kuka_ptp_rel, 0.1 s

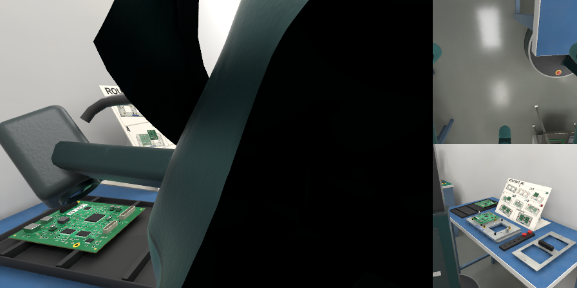R joints -6 3 105 -10 -70 -165, 467 20 96, -1 0 -100, -99 15 1, 148, tips 0 -87 151, 76 44 151, -76 44 151. Torso joints 833. Base. Camera 516 18 232, -72 -66 -21, -67 74 -2

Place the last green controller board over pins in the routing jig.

PTP_REL {A1 0.01, A2 0.64, A3 -1.11, A4 -0.01, A5 0.25, A6 0.04}
SET_base({forward -0.7, left 0.0, turn_left -0.04})
